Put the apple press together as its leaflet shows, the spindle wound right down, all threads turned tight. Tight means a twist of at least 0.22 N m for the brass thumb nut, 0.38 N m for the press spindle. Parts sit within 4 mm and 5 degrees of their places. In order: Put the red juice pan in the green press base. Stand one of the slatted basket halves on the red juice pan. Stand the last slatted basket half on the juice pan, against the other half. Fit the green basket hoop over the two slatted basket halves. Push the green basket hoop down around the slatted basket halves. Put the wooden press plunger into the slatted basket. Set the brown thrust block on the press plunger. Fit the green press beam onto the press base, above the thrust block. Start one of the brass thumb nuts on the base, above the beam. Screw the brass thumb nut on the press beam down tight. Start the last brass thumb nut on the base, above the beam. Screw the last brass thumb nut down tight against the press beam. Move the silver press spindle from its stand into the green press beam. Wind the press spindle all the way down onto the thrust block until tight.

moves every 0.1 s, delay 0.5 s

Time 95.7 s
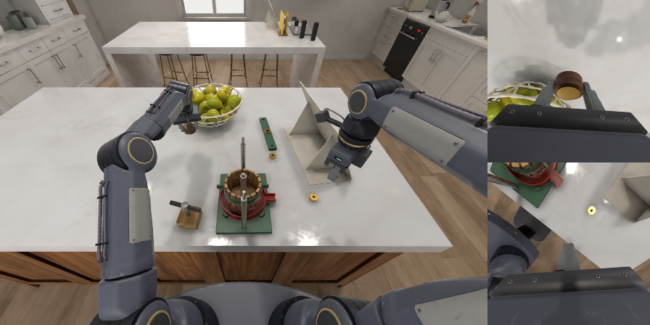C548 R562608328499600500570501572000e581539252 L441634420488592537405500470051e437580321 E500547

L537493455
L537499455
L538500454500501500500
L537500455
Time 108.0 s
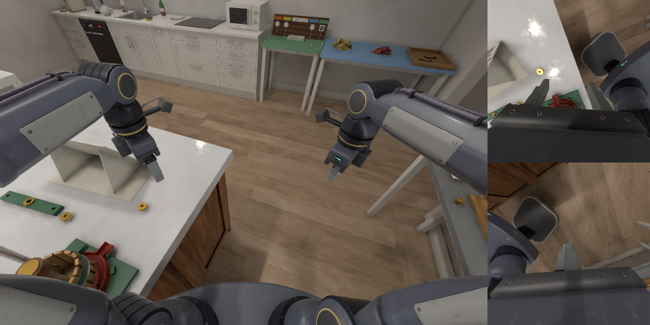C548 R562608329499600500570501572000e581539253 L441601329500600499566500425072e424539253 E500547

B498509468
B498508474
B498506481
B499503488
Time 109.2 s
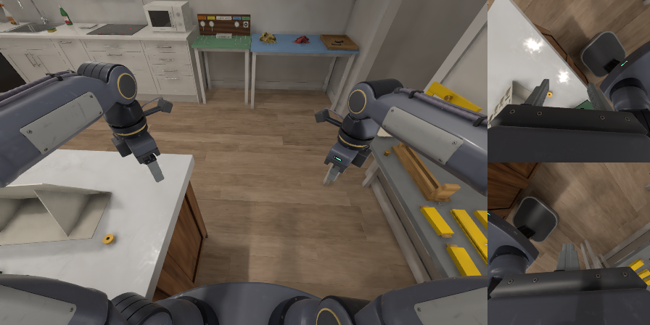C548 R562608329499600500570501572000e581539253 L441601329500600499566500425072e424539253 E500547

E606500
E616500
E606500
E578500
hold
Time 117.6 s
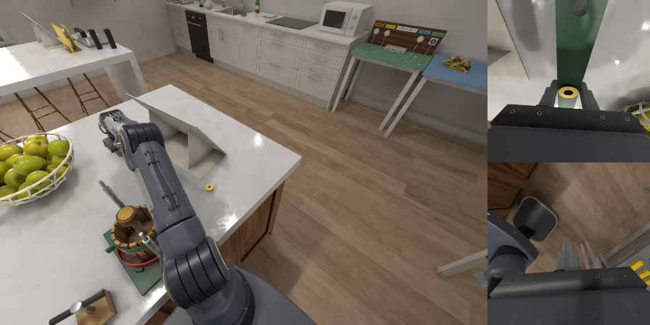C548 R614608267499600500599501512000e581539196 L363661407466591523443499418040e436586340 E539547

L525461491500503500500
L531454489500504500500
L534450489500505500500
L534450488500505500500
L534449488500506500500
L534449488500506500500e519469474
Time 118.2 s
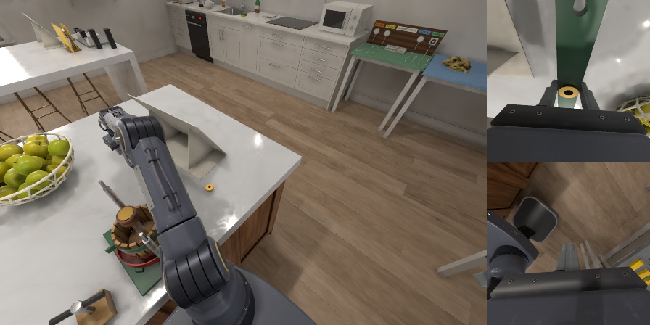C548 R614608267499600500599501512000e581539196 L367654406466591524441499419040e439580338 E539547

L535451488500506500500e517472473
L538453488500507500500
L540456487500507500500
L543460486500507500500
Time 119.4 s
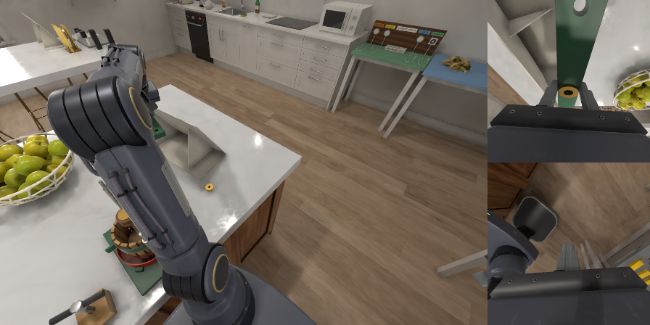C548 R613608268499600500599501512000e581539197 L417600391475591532421499439040e456541300 E539547

L558497481499507500500
L558498481500507500500
L557499482500507500500
L557498481500507500500
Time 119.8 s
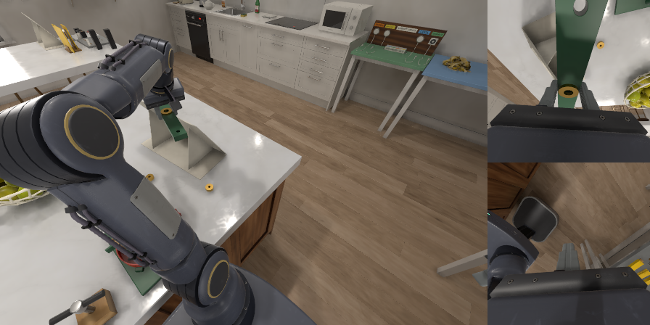C548 R613608268499600500599501512000e581539197 L441595384478591535414499449040e451539286 E539547

L558498481500507499500
L556498481500506500500
L557499481499506500500
L557498481500505500500
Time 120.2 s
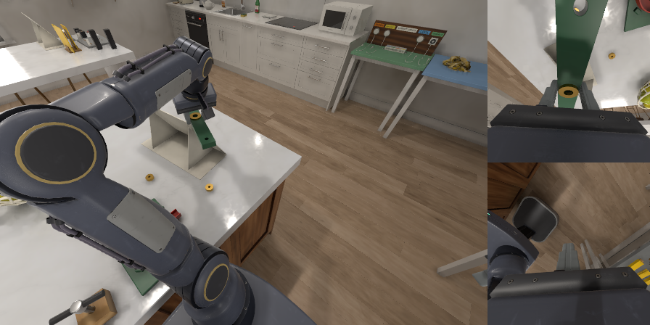C548 R613608268499600500599501512000e581539197 L466595376482591537409499458040e448539282 E539547

L550498483500504500500
L543498485500504499500
L532498489500503499500
L519498492
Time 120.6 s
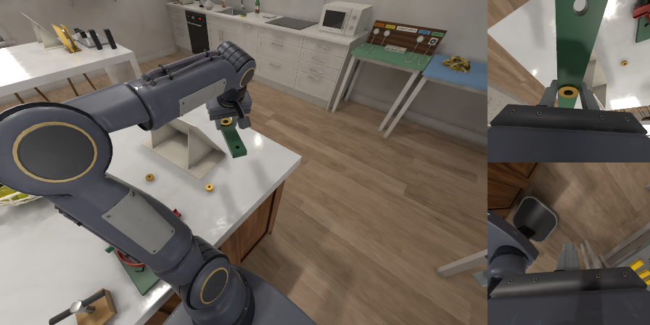C548 R613608268499600500599501512000e581539197 L491595369485591539406499467040e449540285 E539547

L508498496
hold
L500498499
hold
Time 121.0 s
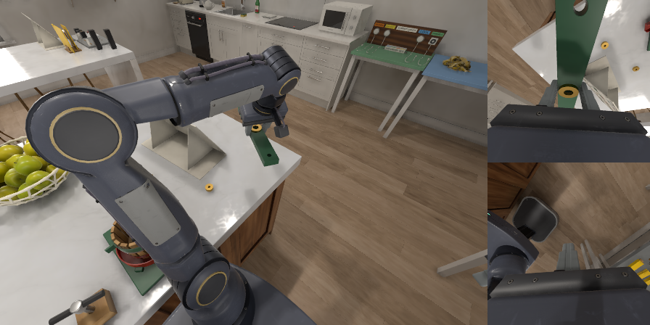C548 R613608268499600500599501512000e581539197 L512595362488591539404499473040e454539293 E539547

hold
B500499503
B501497510
B502495517
B502493523
B502492530
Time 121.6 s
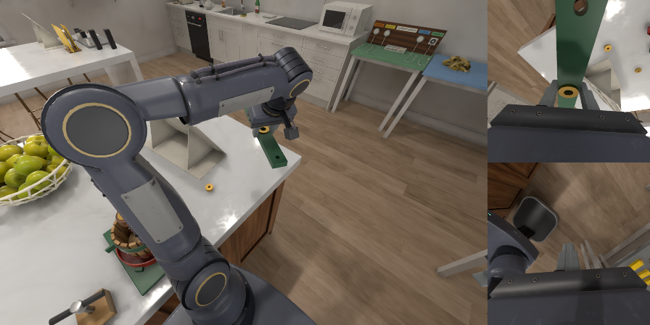C548 R613608268499600500599501512000e581539197 L515595361488591539404499473040e457539295 E539547

L499497498 B503490537
B504488544
B505486549
B505484555
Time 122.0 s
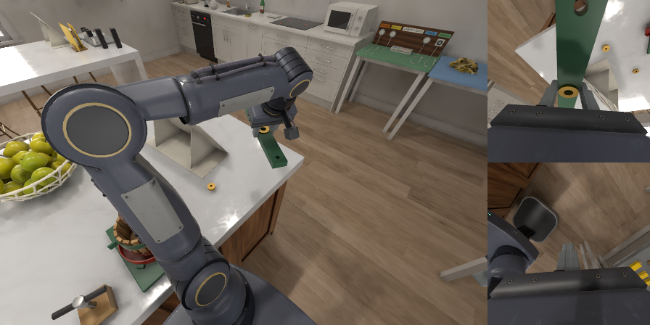C548 R613608268499600500599501512000e581539197 L516595361488591539404499473040e457539295 E539547

B505483560
B506482564
B507481567
B507480572
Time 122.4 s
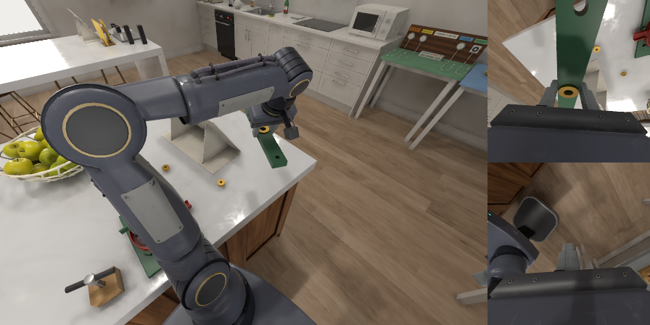C548 R613608268499600500599501512000e581539197 L515595361488591539404499473040e457539295 E539547

B507479577
B508478580
B508477582
B508477583
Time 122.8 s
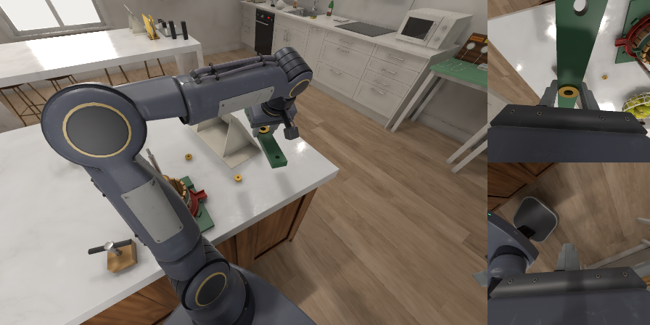C548 R613608268499600500599501512000e581539197 L515595361488591539404499473040e457539295 E539547

B509477582
B509476584
B508477583
B508477582
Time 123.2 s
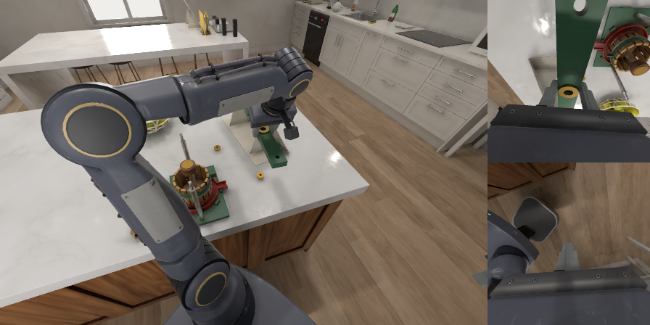C548 R613608268499600500599501512000e581539197 L515595361488591539404499473040e457539295 E539547

B508477582
B508478581
B508479577
B507479574
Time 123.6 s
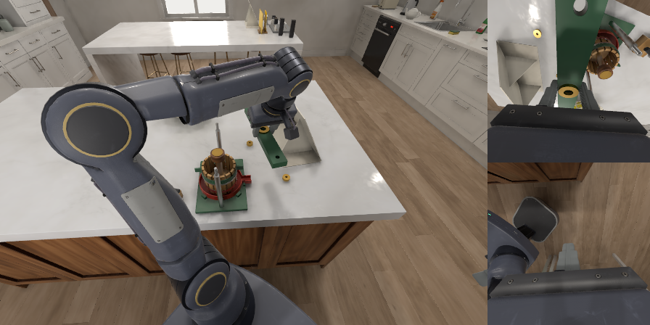C548 R613608268499600500599501512000e581539197 L515595361488591539404499473040e457539295 E539547

B507480570
B506482565
B506483561
B505484556
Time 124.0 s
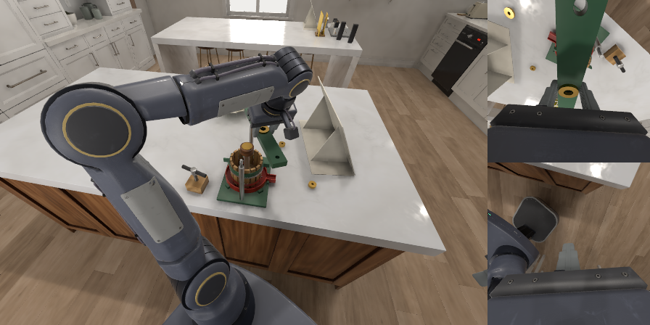C548 R613608268499600500599501512000e581539197 L515595361488591539404499473040e457539295 E539547

B505485552
B504487546
B504489540
B503491533
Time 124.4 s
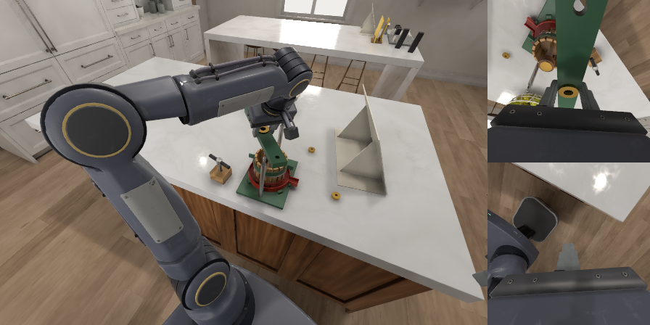C548 R613608268499600500599501512000e581539197 L515595361488591539404499473040e457539295 E539547

B502493526
B502495520
B501496514
hold
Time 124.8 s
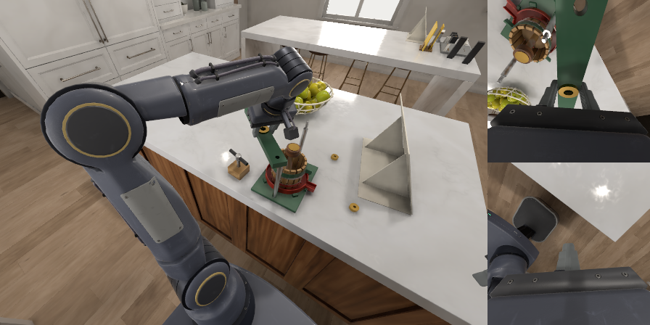C548 R613608268499600500599501512000e581539197 L515595361488591539404499473040e457539295 E539547

hold
hold
hold
hold
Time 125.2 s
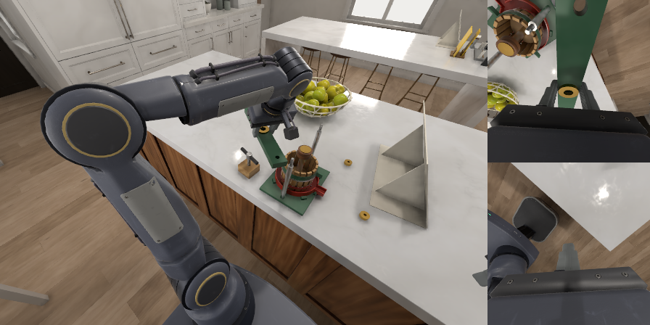C548 R613608268499600500599501512000e581539197 L515595361488591539404499473040e457539295 E539547

hold
B501501500
B508507499
B519517498
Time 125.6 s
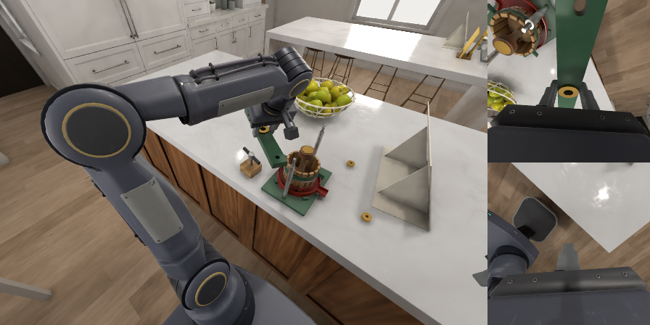C548 R613608268499600500599501512000e581539197 L515595361488591539404499473040e457539295 E539547

B531527497
B538534497
B541537497
B540536497
B534530497
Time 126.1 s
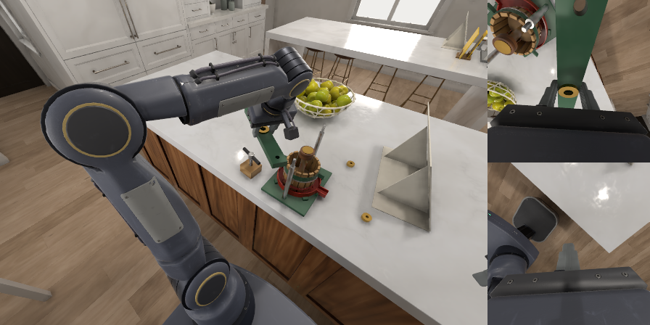C548 R613608268499600501599501512000e581539198 L515595361488591539404499473040e457539297 E539547

B526524497
B515514498
hold
hold
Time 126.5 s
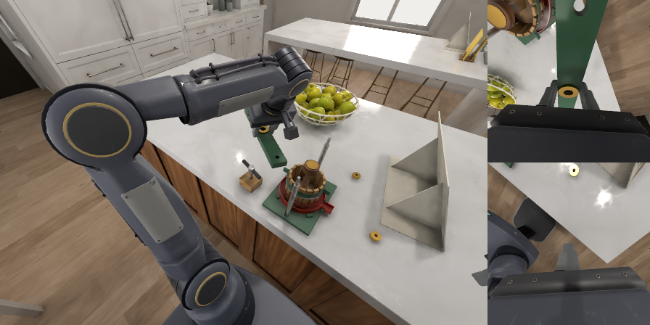C548 R613608268499600500599501512000e581539197 L515595361488591539404499473040e457539295 E539547

hold
hold
hold
hold
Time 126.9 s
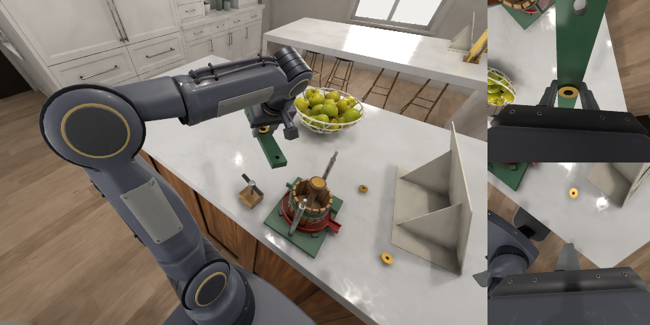C548 R613608267499600500599501512000e580539195 L515596360488592539404499473040e457539293 E539547

hold
hold
E493500
E471500
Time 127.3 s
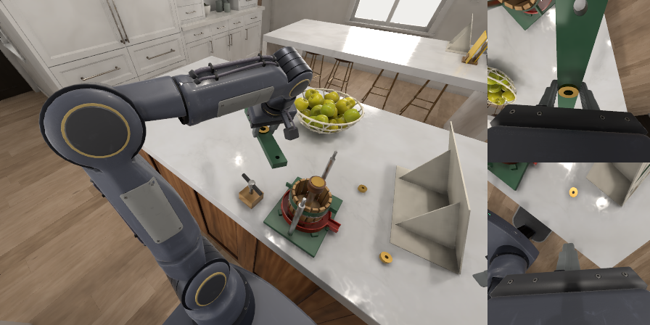C548 R613608268499600501599501512000e581539197 L515595361488591539404499473040e457539296 E539547

E438500
E406500
E387500
E387500
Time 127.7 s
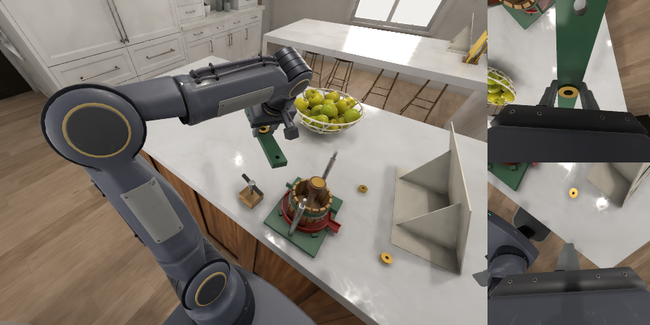C548 R613608268499600500599501512000e581539197 L515595361488591539404499473040e457539295 E539547

E406500
E438500
hold
hold
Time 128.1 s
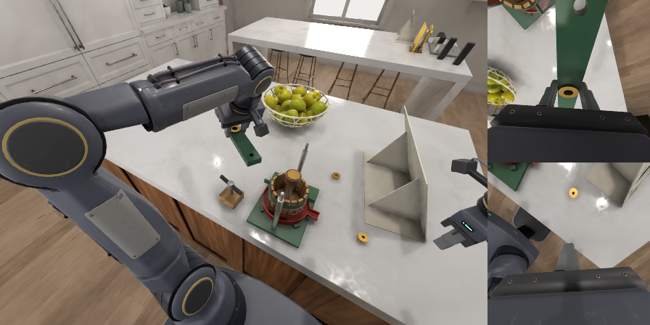C548 R602608290499600500595501532000e585539214 L486595361480591536411499454040e443539284 E527547

hold
hold
hold
hold
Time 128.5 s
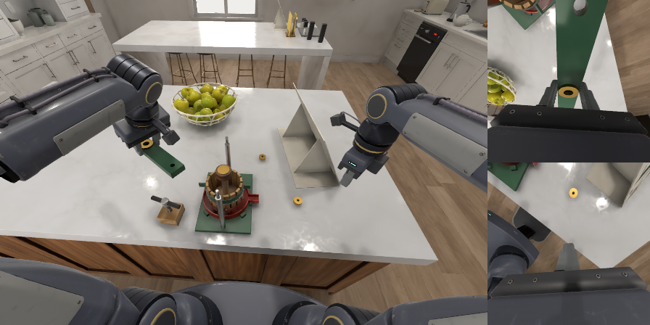C548 R566608326499600500573501569000e582539250 L432595342467591524438499421040e424539255 E502547

R497510504500498500540 L512499501500504500500
R493523510500495500540 L525500504500510500500
R490537517500492500540 L539501508500518500500
R487545521500489500540 L548502509501525500500
R485550522501487500540 L553503509501530500500
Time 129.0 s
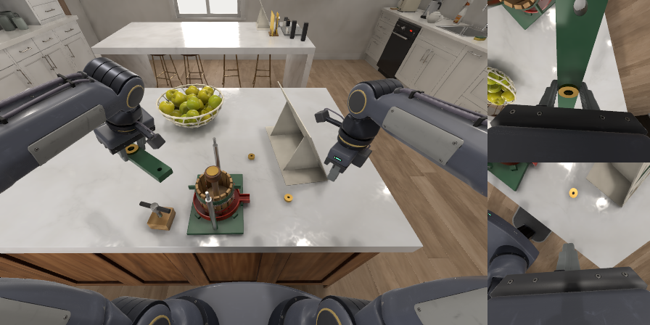C548 R562608328499600500570501572000e581539253 L427595339466591523442499419040e423539251 E500547

R485551522501485500534 L553503509500532500500
R485550522501485500500 L552502509500531499500
R485549523501486500500 L553503509501530499500
R486545521501488500500 L546505507501525500500
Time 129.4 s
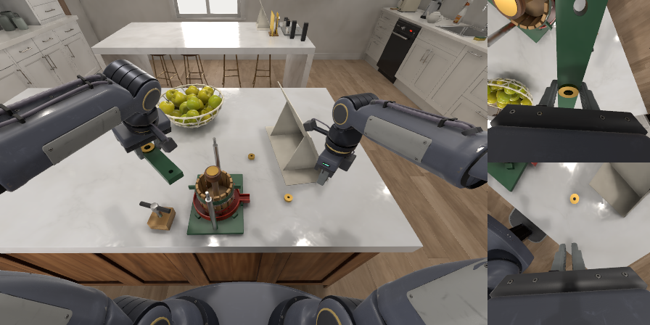C548 R558620334499600499563501578017e581540260 L439596342472591529427499432040e423539254 E500547

R488540518501490500500 L538509505500520500500
R492528513501493500500 L521511502500511499500
R494518508501496500500 L507511500
R497508502 L500506498501500500500
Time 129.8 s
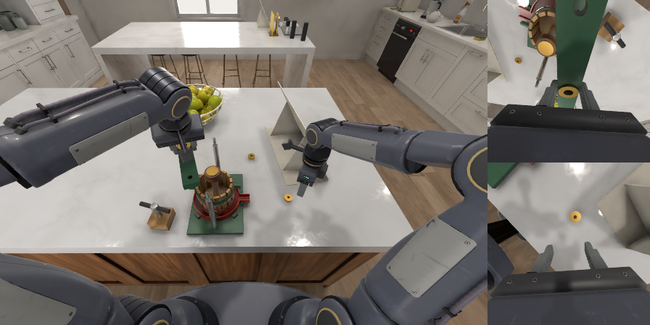C548 R551643345499600499544501590059e580546279 L462599347489592539404499473040e425539258 E500547

R499501500
hold
hold
hold
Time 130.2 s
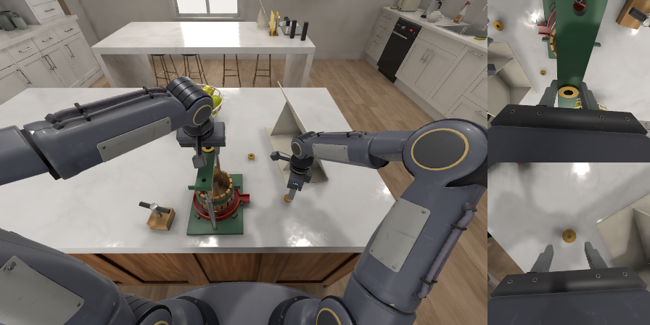C548 R547659352500600500532501595059e578554295 L476604349499592540400500498040e427540265 E500547

hold
L499498498
L498498498
hold
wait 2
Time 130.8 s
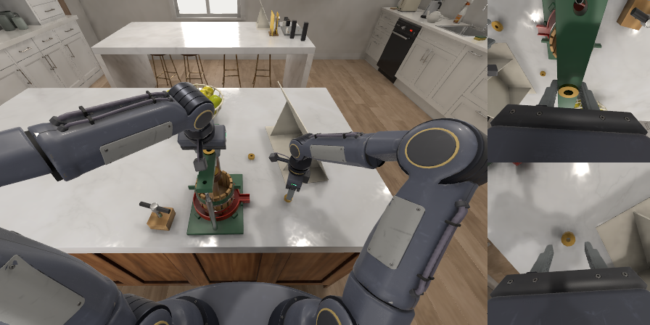C548 R546660353500600500531500595059e577555297 L476605349499591541400500498040e427540265 E500547

L500504498
L500510497500500500500
L500511497
L501508498
L500507498
